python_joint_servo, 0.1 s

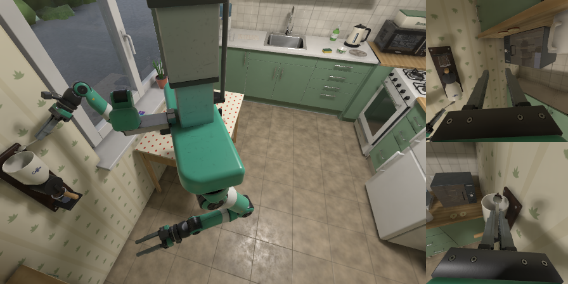R joints 15 77 77 -134 98 -20, 597 -178 630, 73 54 -42, 60 -80 0, 8. L joints 6 -38 136 5 -14 -5, 318 228 285, 99 8 -10, -8 100 0, 38. Torso joints 324. Base. Camera 71 502 1174, -17 -64 -75, -97 26 0
right.servo_j([0.257, 1.344, 1.351, -2.343, 1.704, -0.350])
right.gripper.move(0.008)
left.servo_j([0.107, -0.662, 2.373, 0.095, -0.243, -0.093])
left.gripper.move(0.038)
torso.move(0.324)
base.move(0.000, 0.000, 0.000)

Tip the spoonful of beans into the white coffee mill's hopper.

right.servo_j([0.225, 1.343, 1.308, -2.374, 1.662, -0.371])
right.gripper.move(0.000)
left.servo_j([0.107, -0.661, 2.373, 0.097, -0.244, -0.096])
